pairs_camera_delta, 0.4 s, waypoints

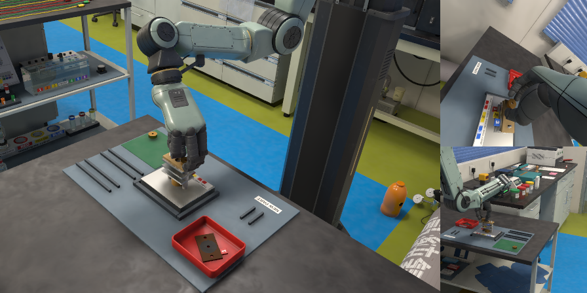R -74 23 902, -8 83 55, 47 52 -72, 29, tips 19 32 148, 31 79 150, 8 80 150, -14 49 79. Base. Camera 641, 8 -83 -56

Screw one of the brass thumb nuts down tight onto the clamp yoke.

position x=+1 y=+1 z=-1 rotation rx=+0.0 ry=+0.1 rz=+0.0 grip=-14 thumb thumb_x=+0 thumb_y=+6 thumb_z=+0 index index_x=+0 index_y=-9 index_z=+0 middle middle_x=+0 middle_y=-9 middle_z=+0 ring ring_x=+0 ring_y=+0 ring_z=-1 | base forward=+0 left=+0 turn_left=+0.0
